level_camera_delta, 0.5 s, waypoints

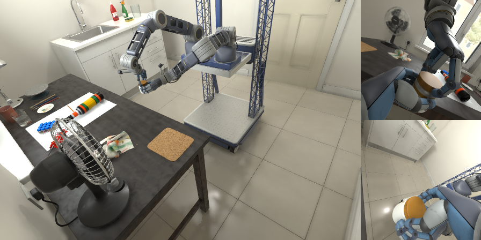R -329 580 1112, -2 100 0, 19 0 98, 49, tips 14 9 104, 20 71 106, 6 71 105, -8 37 46. L -327 610 1115, -95 21 21, 21 0 98, 50, tips 12 -11 104, 17 -73 105, 3 -73 105, -11 -73 102. Camera 1457, -9 64 77, 99 14 0

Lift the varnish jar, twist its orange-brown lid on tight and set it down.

R497502500498582500485t506544483i497478497m499476492r500500500 L500499500500500500485t505456483i500527496m501515497r500508500
